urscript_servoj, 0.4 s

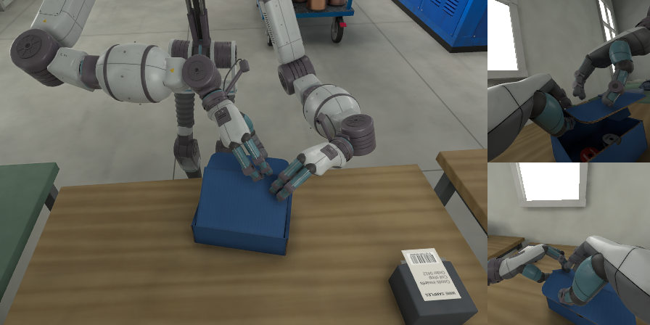R joints 70 16 -85 104 12 -57 103, 615 285 985, 10 58 -81, 98 10 19, 55, tips 22 20 153, 30 96 155, 6 96 154. L joints 17 19 19 92 92 -64 -48, 664 330 941, 37 -67 -64, -71 24 -66, 8, tips 20 -42 152, 30 -71 154, 6 -70 153. Torso joints 553. Base. Camera 1181 303 1542, -71 -8 -70, -10 99 -1
servoj([1.2155, 0.2820, -1.4886, 1.8164, 0.2105, -0.9987, 1.7906]) # right
rq_move(137) # right
set_thumb([0.022, 0.020, 0.153]) # right
set_index([0.030, 0.096, 0.155]) # right
set_middle([0.006, 0.096, 0.154]) # right
servoj([0.2911, 0.3340, 0.3309, 1.6112, 1.6015, -1.1140, -0.8375]) # left
rq_move(238) # left
set_thumb([0.020, -0.042, 0.152]) # left
set_index([0.030, -0.071, 0.154]) # left
set_middle([0.006, -0.070, 0.153]) # left
set_torso([0.553])
set_base([0.000, 0.000, 0.0000])

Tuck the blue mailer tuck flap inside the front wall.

servoj([1.2057, 0.2801, -1.4895, 1.8060, 0.1928, -0.9909, 1.7918]) # right
set_thumb([0.021, 0.020, 0.154]) # right
servoj([0.3493, 0.4292, 0.2547, 1.5714, 1.5832, -1.2254, -0.8882]) # left
rq_move(168) # left
set_thumb([0.022, -0.026, 0.152]) # left
set_index([0.030, -0.091, 0.154]) # left
set_middle([0.006, -0.085, 0.154]) # left
set_base([0.000, 0.000, 0.0001])
